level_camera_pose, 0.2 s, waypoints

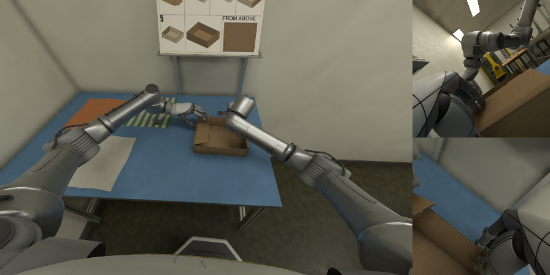R 128 568 594, 1 100 9, 2 -9 100, 0, tips 17 42 133, 26 56 135, 6 55 135, -11 55 130. L -36 540 546, 60 80 -2, -80 60 4, 55, tips 13 -15 134, 25 -88 136, 6 -85 134, -11 -87 131. Base. Head 5 50. Camera 1415, 0 77 64, 100 0 0
R532642399501600509502491600000t500500500i500500500m500500500r500500500 L491635387560580498420560504055t500500500i500500500m500500500r500500500 B500500500 E500500

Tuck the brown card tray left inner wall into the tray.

R532643399500600509502491600000t492532484i497489495m499487493r500496498 L492636387552585498415552505056i500501499m500497502
